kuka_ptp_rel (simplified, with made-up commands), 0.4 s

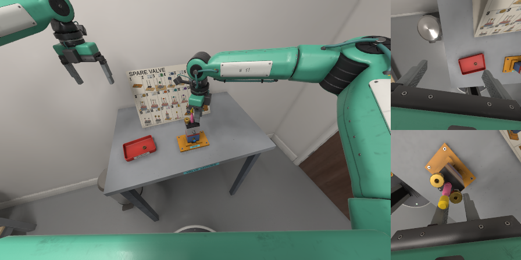R joints 109 20 -103 95 -73 82 1, 567 -19 165, 0 0 -100, 95 -31 0, 29. L joints 124 50 -109 83 110 -100 31, 625 378 302, 0 0 -100, 0 -100 0, 110. Torso joints 589. Camera 136 1 531, 69 -1 -72, -1 -100 0

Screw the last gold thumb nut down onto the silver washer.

R: PTP_REL {A1 -3.05, A2 0.11, A3 3.81, A4 -0.78, A5 -2.70, A6 3.03, A7 -45.08}
